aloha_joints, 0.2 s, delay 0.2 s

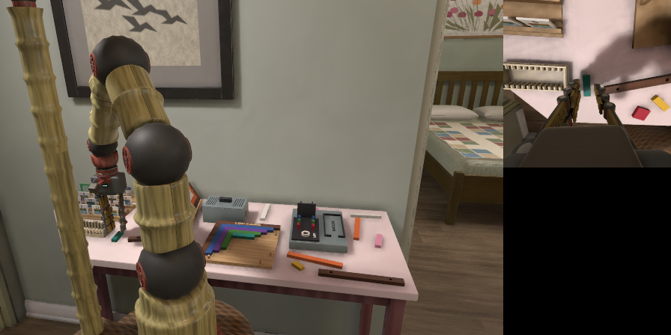R joints -59 3 36 92 0 49 39, 298 451 46, 0 -1 -100, 35 -94 1, 30. Torso joints 22. Base. Camera -419 -391 596, 85 41 -33, 43 -90 -1
[-1.036, 0.047, 0.627, 1.612, -0.006, 0.857, 0.685, 0.23, 0.022, 0.000, 0.000, 0.000]

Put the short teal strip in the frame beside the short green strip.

[-1.037, 0.066, 0.649, 1.616, -0.002, 0.808, 0.683, 0.23, 0.022, 0.000, 0.000, 0.000]
